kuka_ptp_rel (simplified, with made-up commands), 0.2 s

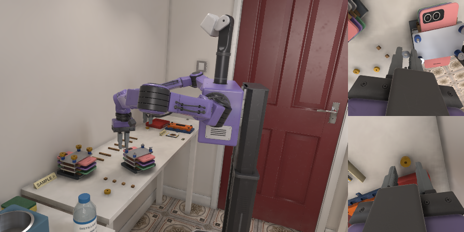R joints 115 73 48 96 -60 -86 -17, 486 -438 53, 0 0 -100, 88 -48 0, 40. L joints 112 48 65 113 -53 -92 29, 458 172 122, 0 1 -100, -86 -52 0, 17. Torso joints 739. Base. Camera 122 1192 566, 11 -96 -27, -99 -13 6

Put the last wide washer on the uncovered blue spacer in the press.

R: PTP_REL {A1 -0.17, A2 -0.12, A3 -0.02, A4 -0.11, A5 -0.05, A6 0.21, A7 -0.09}
L: PTP_REL {A1 -0.63, A2 -3.21, A3 0.88, A4 -1.14, A5 0.38, A6 0.44, A7 1.82}
L: GRIP(13.4)
SET_torso({t1 1.0})
